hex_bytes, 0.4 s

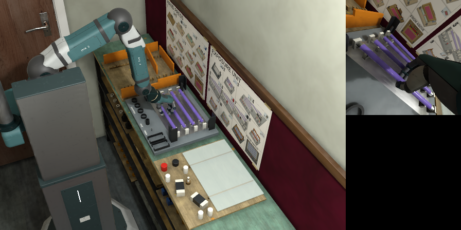R -32 1354 1467, 1 100 -1, 90 0 43, 11, tips 15 33 124, 21 59 125, 4 59 126. Base. Camera 2225, 0 68 73, 100 0 0

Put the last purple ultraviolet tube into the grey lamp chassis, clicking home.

802803807800800800E2C80475F82A80485781F7FA84581B800800800
